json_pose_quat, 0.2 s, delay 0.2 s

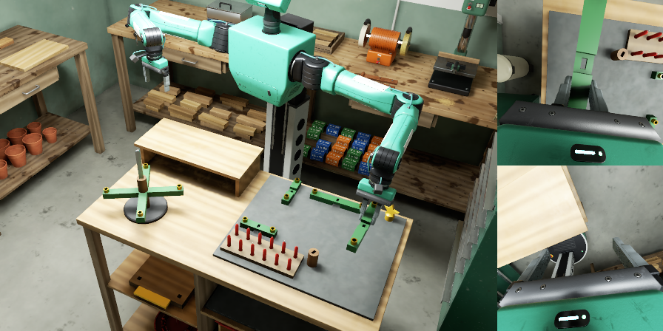R 462 -279 317, 0 0 -100, 0 -100 0, 110. L 502 757 225, 31 5 -95, 16 -99 0, 29. Base. Camera 1618 1148 1319, -61 -49 -62, -64 77 2
{"right": {"position": [0.462, -0.279, 0.317], "rotation": [0.000, 1.000, 0.000, -0.001], "gripper": 0.110}, "left": {"position": [0.502, 0.757, 0.225], "rotation": [0.011, -0.984, -0.081, -0.159], "gripper": 0.029}, "base": [0.000, 0.000, 0.000]}

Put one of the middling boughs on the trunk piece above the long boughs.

{"left": {"position": [0.531, 0.665, 0.259], "rotation": [0.001, -0.987, -0.027, -0.160], "gripper": 0.000}}
